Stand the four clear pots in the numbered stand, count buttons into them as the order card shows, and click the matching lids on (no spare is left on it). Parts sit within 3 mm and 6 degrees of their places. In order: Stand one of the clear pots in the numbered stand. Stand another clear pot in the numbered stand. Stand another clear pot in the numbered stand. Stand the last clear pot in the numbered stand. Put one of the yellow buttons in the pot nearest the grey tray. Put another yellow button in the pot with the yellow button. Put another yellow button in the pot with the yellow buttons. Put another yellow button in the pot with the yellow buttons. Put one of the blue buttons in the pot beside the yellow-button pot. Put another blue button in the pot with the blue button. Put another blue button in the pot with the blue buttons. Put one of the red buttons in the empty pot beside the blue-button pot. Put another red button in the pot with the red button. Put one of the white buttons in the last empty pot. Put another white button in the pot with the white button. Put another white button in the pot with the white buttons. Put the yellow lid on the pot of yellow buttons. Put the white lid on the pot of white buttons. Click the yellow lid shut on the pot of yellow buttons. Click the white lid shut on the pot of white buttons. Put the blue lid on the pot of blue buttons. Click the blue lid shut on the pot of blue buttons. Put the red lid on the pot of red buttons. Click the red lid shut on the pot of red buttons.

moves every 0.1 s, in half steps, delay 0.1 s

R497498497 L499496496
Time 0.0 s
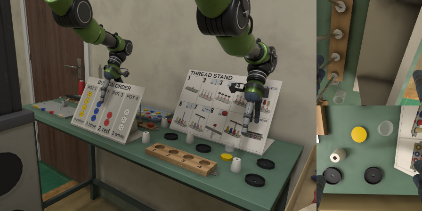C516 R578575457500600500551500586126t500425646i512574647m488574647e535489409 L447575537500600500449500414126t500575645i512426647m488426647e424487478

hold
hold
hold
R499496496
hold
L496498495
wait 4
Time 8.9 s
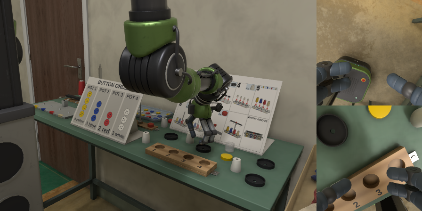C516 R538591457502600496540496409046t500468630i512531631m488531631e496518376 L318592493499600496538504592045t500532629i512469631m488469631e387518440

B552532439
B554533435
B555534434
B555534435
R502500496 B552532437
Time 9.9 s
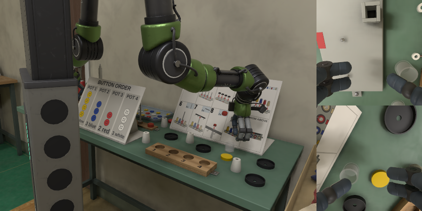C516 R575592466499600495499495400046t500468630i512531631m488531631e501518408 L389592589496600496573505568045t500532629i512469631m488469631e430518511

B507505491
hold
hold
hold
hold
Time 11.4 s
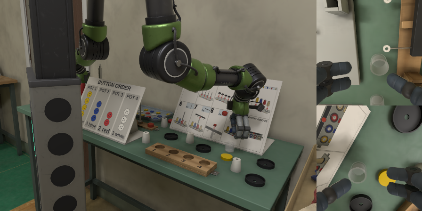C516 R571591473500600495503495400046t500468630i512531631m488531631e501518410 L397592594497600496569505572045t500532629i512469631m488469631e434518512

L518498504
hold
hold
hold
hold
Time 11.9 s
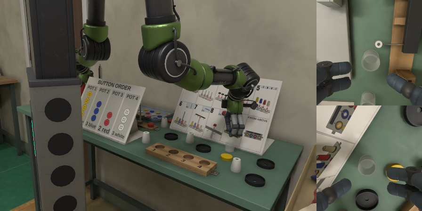C516 R569591475501600496504495400046t500468630i512531631m488531631e501518410 L400591594497600497567504574045t500532629i512469631m488469631e435518511

hold
hold
hold
R501498498
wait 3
R497530498 L500530497
R496560499 L501558498
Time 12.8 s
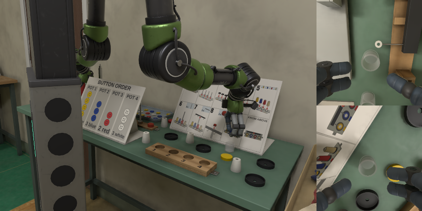C516 R570591475500600496504496400046t500468630i512531631m488531631e502518410 L400592594497600497567504574045t500532629i512469631m488469631e435518511

R496574499500498500500 L502572497498500499500
R497566500t500503500i500495500m500495500 L501564498t500496500i500504500m500504500
R498544499t500504500 L501544498t500495500i500505500m500505500
R498524499500500500500t500506500i500495500m500495500 Li500505500m500505500
Rt500506500i500495500m500495500 Lt500495500i500505500m500505500
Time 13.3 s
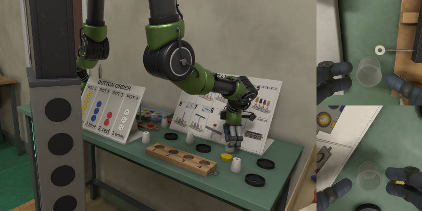C516 R569604476500600495505495400040t500470630i512527631m488527631e505518413 L400604594498600496567505574039t500528629i512472631m488472631e433518515

Rt500506500i500495500m500495500 L498500496t500495500i500505500m500505500
Rt500506500i500495500m500495500 Lt500495500i500505500m500505500
R500498497t500506500i500495500m500495500 Lt500495500i500505500m500505500
Rt500500499i500500499m500494499 Lt500501500i500499500m500502500
Rt500503498i500498499m500498499 Lt500498499i500501499m500501499
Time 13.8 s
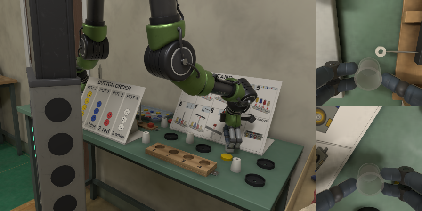C516 R569604476500600495505495400028t500477631i512523632m488522631e505518413 L400604594497600496567504574028t500523630i512477631m488478631e433518515

Rt500505497i500496498m500497498 Lt500496497i500503498m500502498
R497496495t500507497 L499496494t500493497i500505498m500503498
R488482483t500505498 L493478479500504500500
R475464467 L491454460502508501500t500495498m500504499
R452450442 L500416442502514501500
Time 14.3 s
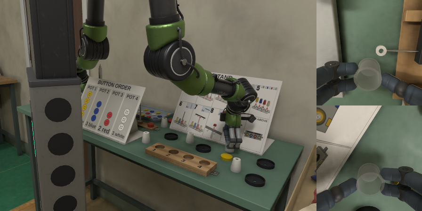C516 R568603475500600495505495400028t500477629i512522631m488521631e502518411 L400603593497600496568505573027t500522629i512477630m488478630e434518512

R433446417 L516386434502522501500
R415454398t500505498 L542364436502528501500
R404466386i500495498m500496498 L569358445500534500500
R404478386t500506497 L597364457499538502500
R407484394 L620378464497542500500
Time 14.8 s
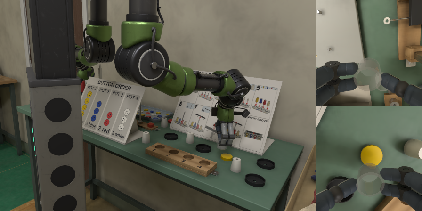C516 R553594457500600496505496400028t500477629i512522631m488521631e480518396 L407579581496600499580504560027t500522628i512477630m488478630e443519498

R421488410 L638402466496544502500
R434492428 L653426467496544502500
R457496454 L664454463494544501500
L670476458494544501500
L672494452494544501500
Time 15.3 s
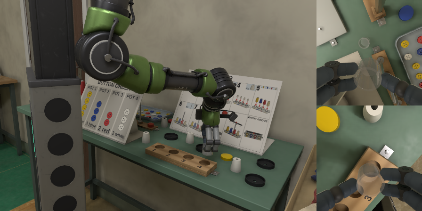C516 R539592441500600496505496400027t500478629i512522631m488521630e465514390 L439562574492600498595508531027t500522628i512477630m488478630e444518486

L672506446494544501500
L668516438494544501500
L662522429494544501500
L655528416494544501500
L646532401496542499500
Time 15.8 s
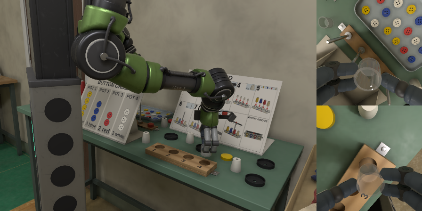C516 R539592441500600495505495400027t500478629i512522631m488521630e465514390 L470564563489599497599511504027t500522629i512477630m488478630e435517482

L633534386497540498500
L620536373500538497500
L603542359498534496500
L587548350499532494500
L572552343499530494500
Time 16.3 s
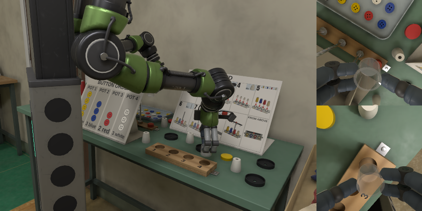C516 R539592441500600495505495400027t500478629i512522631m488521630e465514390 L495571539488599499597512477027t500522629i512478630m488478630e422515484

R498498499 L556556338499530494500
L541556334499528492500
L526556330499528492500
L513552327499528492500
L500548328498530493500
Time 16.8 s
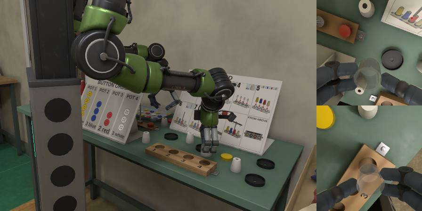C516 R539592441500600495505495400027t500478629i512522631m488521630e464514390 L505582507491600503590509458027t500522629i512478630m488478630e410514497

L490542332498528493500
L482538341496526492500
L480530363495522493500
L481524388495518496500
L486514428
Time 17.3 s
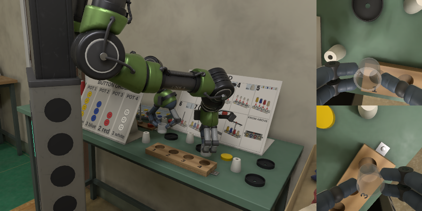C516 R539592441500600495505495400027t500478629i512522631m488521630e464514390 L503590476495600504581506442027t500522628i512478630m488478630e413514512

L491508460497506498500
hold
hold
hold
Rt500505499
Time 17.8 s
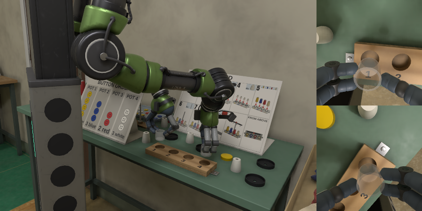C516 R539592441500600495505495400027t500478629i512522631m488521630e464514390 L502592469497600502579504439027t500522628i512478630m488478630e414514514

hold
L500500500
L502502501
hold
hold
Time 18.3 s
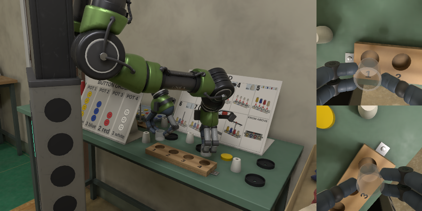C516 R539592441500600495505495400027t500477630i512522631m488521630e464514390 L502592469497600502579504439027t500522628i512478630m488478630e414514514

hold
R499514502 L500514500502500501500
R499530502501500498500 L500528500502500504500
R499538502 L500536500
R499536502 L502536501
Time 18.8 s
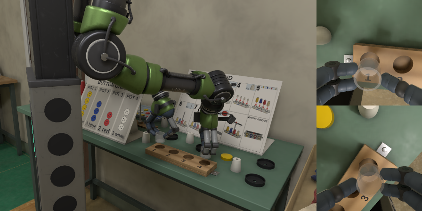C516 R539596441501600496505496400027t500477630i512522631m488521630e465514391 L502595469495600503579506439027t500522628i512478630m488478630e416515513

R499530502 L499530502
R497526500 L499526502
R497526500 L498524499
R497524500 L498526499
R498518499 Lt500496499m500505498
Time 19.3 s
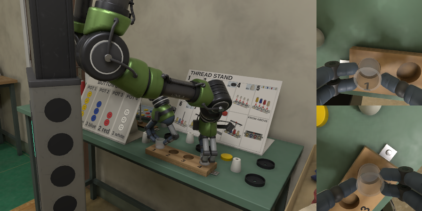C516 R539602441501600496505496400027t500477630i512522631m488521630e467515391 L502602469495600503579506439027t500522629i512478630m488478630e418515512

L499510502
hold
hold
hold
hold
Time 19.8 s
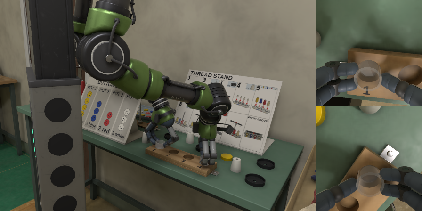C516 R539603441501600496505496400027t500477630i512522631m488521630e467515391 L502603469495600503579506439027t500522629i512478630m488478630e418515512

hold
R500502500t500503499i500497499m500498499 L498502499t500498499i500502499m500502499
R500504500t500501500i500499500m500499500 L498504499t500501500i500501500m500501500
Rt500498500i500502500m500502500 Lt500502500i500498500m500498500
R500502500t500497500i500503500m500503500 L500502500t500503500i500497500m500497500
R500496500t500496500i500504500m500504500 L500494500t500504500i500496500m500496500
R503484500t500499500i500501500m500501500 L502484504t500501500i500499500m500499500
R515468497502492501500t500492500i500508501m500508500 L508472522500506503500t500506500i500494500m500494500
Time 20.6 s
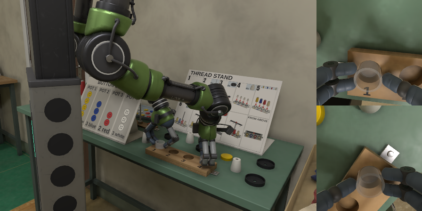C516 R539603441501600496505496400034t500474630i512525631m488525630e467515391 L502602469495600503579506439034t500526629i512475630m488475630e418515512

R534456499500482500500m500508501 L513462548502514504500
R560464517500462500500 L515460588502524504500m500495500
R580478540500442500500 L511464625503534505500
R586492565499428502500 L503474652503542505500
R584496581499424502500 L495484666503548505500
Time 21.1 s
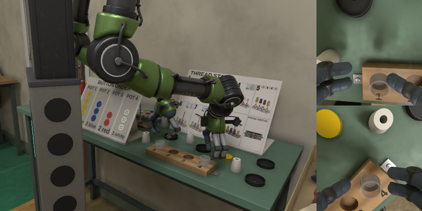C516 R549597445502600496528496404049t500467630i512532632m488532631e480518398 L504596485492600505570509429045t500532629i512469630m488470630e414515503

R574498584499428502500 L485494671505550504500
R560496575500436500500 L477500672505550504500
R538496552500456500500 L467502672505550504500
R519496528 L464502672506548502500
L460504672506548502500
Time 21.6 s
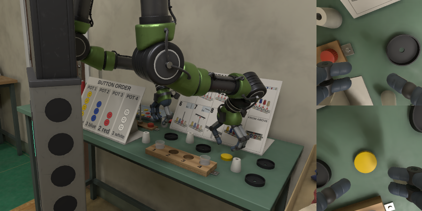C516 R562597459503600496566495425049t500467630i512533632m488532631e499519407 L501595520493599510541512410045t500532629i512469630m488470630e424517492

L457504672506546502500
L450504671505548504500
L444504669508550503500
L430504664508554503500
L418506657509556502500
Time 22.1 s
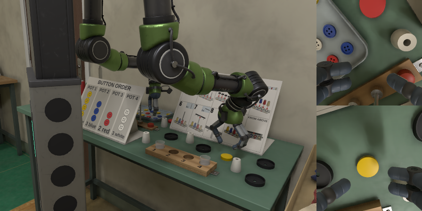C516 R563596460503600497568495426049t500467630i512533632m488532631e500519408 L492596554498599515509515401045t500532629i512469630m488470630e440519500

L400506648509560502500
L387504638508564503500
L373500627503568502500
L363492614499570504500
L353482588495568506500
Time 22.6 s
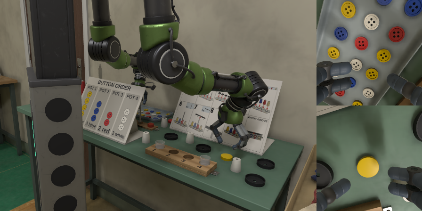C516 R563596460503600497567496426049t500467630i512533632m488532631e500519408 L472597584507598517466519408045t500532629i512469630m488470630e445518513

L346472557494566508500
L343464512491558511500
L344460472491550511500
L353468438490540513500
L366478421493532512500
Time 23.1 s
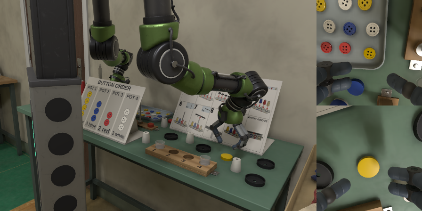C516 R563596460503600497567495426049t500467630i512533632m488532631e500519408 L441591590509599508431512429045t500532629i512469630m488470630e441518511

L388494422493522512500
L411506435494516511500
L444508458
L470506479
hold
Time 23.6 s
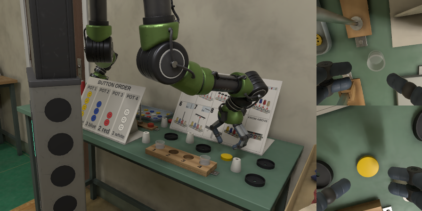C516 R563596460503600497567495426049t500467630i512533632m488532631e500519408 L422591577505600503422505438045t500532629i512469630m488470630e441519502

hold
hold
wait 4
L497498498
hold
hold
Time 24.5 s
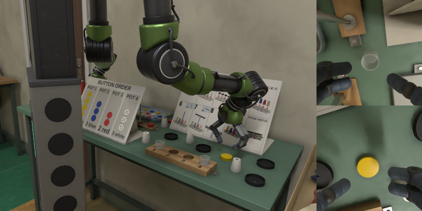C516 R563597460503600497567495426049t500467630i512533632m488532631e500519408 L421591577504600503421504438045t500532629i512469630m488470630e441519501

hold
hold
R498530499 L498518499
R497560498500498500500 L500540500502502501500
R497574498 L500558500
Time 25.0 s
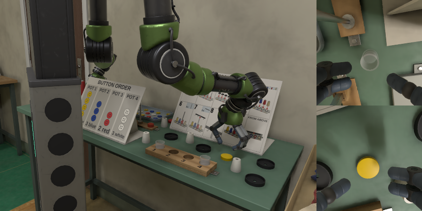C516 R562600460503600497568495426049t500467630i512533632m488532631e501518408 L421593577503600503421504439045t500532629i512469630m488470630e441519502

R498568499 L500562500
R498544499 L498554499
L497540498t500496500i500504500m500504500
L497524498i500505500m500505500
L500514497t500495500
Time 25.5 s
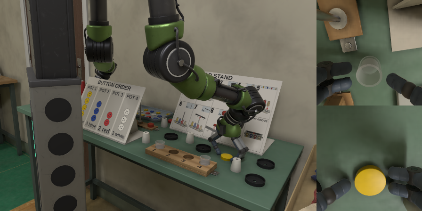C516 R562609460503600497568496427048t500468629i512533632m488532631e504518410 L421604577503600503421504439040t500529629i512472630m488472630e441519505

Lt500495500i500505500m500505500
Rt500498502 Lt500496500i500505500m500505500
Lt500496500i500505500
Lt500496500i500505500m500505500
Rt500497503 Lt500501500i500499500m500505500
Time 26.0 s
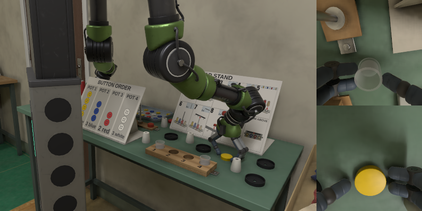C516 R562609460502600497568496427048t500468629i512533632m488532631e504518410 L421605577503600503421504439029t500524629i512478631m488478630e441519505

Lt500499500i500501500m500501500
Lt500496498i500502499m500501499
L500494497i500503499
L504472495500502497500t500497498i500501499
Rt500496502 L510446497502502494500t500498499i500502499
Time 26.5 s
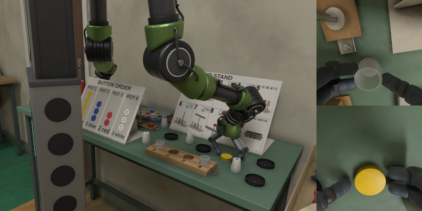C516 R562609460502600497568497427048t500468630i512533632m488532631e504518410 L421603577503600503421505439028t500523629i512477631m488478630e441519504

L527428511503502492500t500497499m500502499
L548424530505498491500i500503499
L579440552503492490500m500503499
L607462568504484488500t500496499i500504499
L632492565506478489500t500495498m500504498
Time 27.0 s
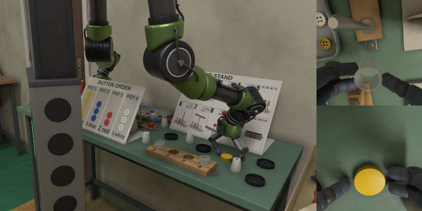C516 R562609460502600498568497427049t500467630i512533632m488532631e504518410 L432591584509599506423511437028t500523629i512478630m488478630e441519506

Rt500496503 L648514547506472492500
L657528516508466493500i500505498
L661532489508462493500m500504499
L657530455507458495500
L651524430507456495500
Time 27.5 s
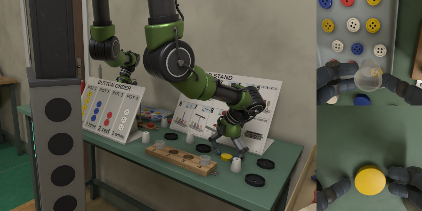C516 R562608460502600497568497427048t500467630i512533632m488532631e504518410 L464595588510598514440517422027t500523629i512478630m488479630e444518513

Rt500495502 L639514403505454497500
Rt500494502 L627504386502454497500
L610494370498456499500
L595484359496458499500
L577478350494464501500
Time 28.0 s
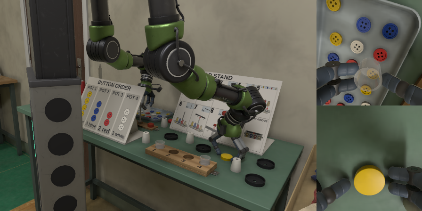C516 R563608460502600498568497427049t500466630i512533632m488532631e504518410 L489596566505598519467519408027t500523629i512478630m488479630e443519504

L562474343493468499500
L549476337490472500500
L539478333490474500500
L534486331490478500500
L531492331491480498500
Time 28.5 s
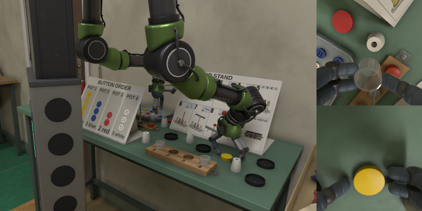C516 R563608460502600498568497427049t500466630i512533632m488532631e504518410 L501591530500599515487515402027t500523629i512478630m488479630e432518495

L528498331491480498500
L528500331491482498500
L529504330491482498500
L531504331491482498500
L531504331491482498500
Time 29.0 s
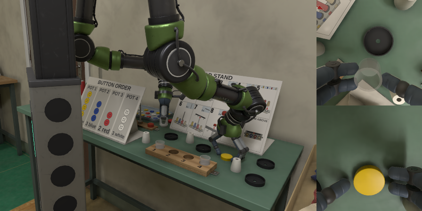C516 R563608460502600498568497427049t500466630i512533632m488532631e504518410 L508592496499599511500511401027t500523629i512478630m488479630e424517499

L531504331490482497500
L529504337490482497500
L526506347491482498500
L521504369491486498500
L516504396494490498500
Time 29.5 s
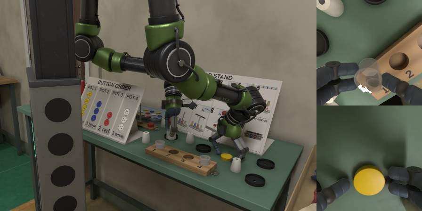C516 R563608460502600498568497427049t500466630i512533632m488532631e504518410 L513592468499600507510507401027t500523629i512478630m488479630e431518504

Rt500496502 L507502432494494498500
hold
hold
hold
hold
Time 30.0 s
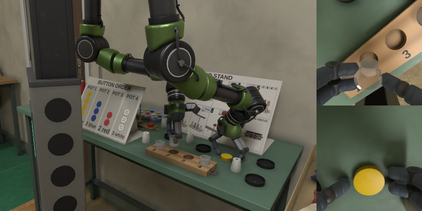C516 R563608460502600498568497427049t500466630i512533632m488532631e504518410 L514593459499600505513505401027t500523629i512478630m488479630e434519504

hold
L500500500
hold
L502502501i500504499m500505498
hold
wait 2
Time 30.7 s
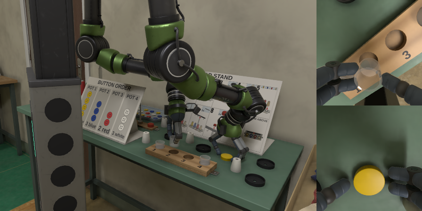C516 R563608460502600498568497427049t500466630i512533632m488532631e504518410 L515593459499600505513505401027t500523629i512478630m488479630e434519504

Rt500502501i500496499m500496499 L498520503502500501500
R497504498t500505500i500495499m500495499 L499540504503500502500
L499544504
Ri500495500m500495500 L499536502
Rt500505500i500495500m500495500 L498528499
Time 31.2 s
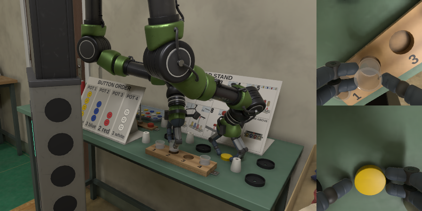C516 R562609460502600497568496427041t500470630i512528631m488528631e504518410 L515599460498600506513506401027t500523629i512478630m488479630e436519503

R500502497t500505500i500495500m500495500 L498526499
Rt500505500i500495500m500495500 L498518499
Rt500501500i500499500m500499500 L497510500
R498498499t500503499i500498499m500498499
R498494499t500505498i500496498m500497498
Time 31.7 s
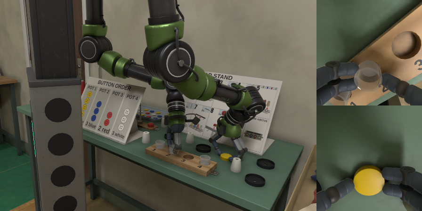C516 R562609460503600497568496427036t500472630i512525631m488524631e504518410 L515603460498600506513506401027t500523629i512478630m488479630e437519503

R498488499t500506497m500496498
R497476498t500507497i500495498m500496498
R488458486500506500500t500506498
R479438471500512500500
R476416446500520500500m500495498
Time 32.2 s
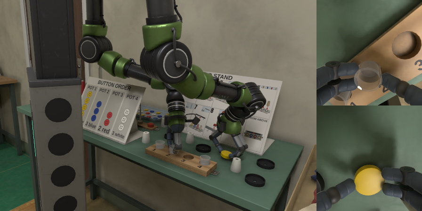C516 R561603458503600497566496425033t500474628i512524631m488524630e499519407 L515603460498600506513506401027t500523629i512478630m488479630e437519503

R480402418500524500500
R501410392500528500500
R526430373500530500500
R553458364498532499500
R570480359497532500500
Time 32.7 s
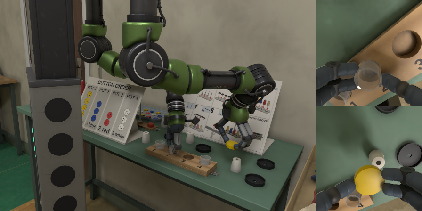C516 R563587437502600497551496414033t500474629i512524631m488524630e488519402 L514603460498600506513506401027t500523629i512478630m488479630e437519503

R579492361497530500500
R576496367497528500500
R567498385497524500500
R553498407497520500500
R532498439498514499500
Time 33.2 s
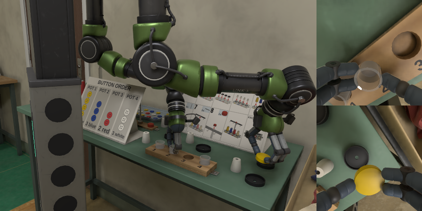C516 R578586412501600496534496406033t500474629i512524631m488524630e497519403 L515603460498600506513506401027t500523629i512478630m488479630e437519503

R516498467
hold
hold
hold
hold
